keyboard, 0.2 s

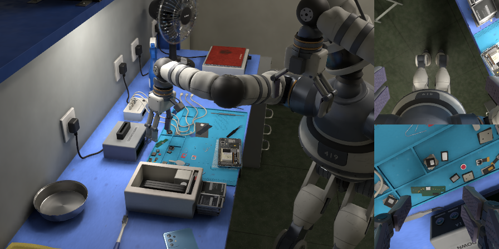R -97 752 1190, -11 99 4, -62 -4 -79, 68. L 268 493 893, 0 100 0, -74 0 67, 120. Camera 1576, 0 52 85, 100 1 0

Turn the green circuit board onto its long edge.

R> f3
